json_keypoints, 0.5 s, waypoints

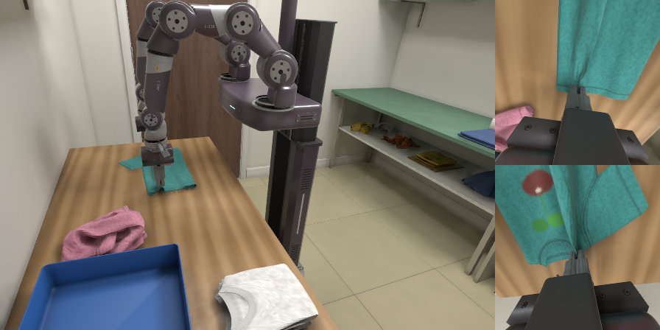R 412 -201 818, -2 0 -100, 100 1 -2, 4. L 409 106 818, -2 0 -100, -100 0 2, 4. Base. Camera 464 991 1326, -34 -82 -45, -93 35 5
{"right": {"points": [414.4, -200.7, 938.3, 399.8, -201.0, 818.6, 423.5, -200.6, 818.1]}, "left": {"points": [410.6, 105.9, 937.9, 396.8, 106.3, 818.1, 420.6, 106.4, 817.8]}, "base": [0.0, 0.0, 0.000]}

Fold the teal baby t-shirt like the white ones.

{"right": {"points": [402.9, -200.3, 980.3, 379.9, -200.7, 861.8, 405.0, -200.4, 859.6]}, "left": {"points": [397.6, 106.9, 979.4, 375.6, 107.0, 860.7, 400.7, 107.1, 858.8]}, "base": [0.2, -0.2, 0.000]}
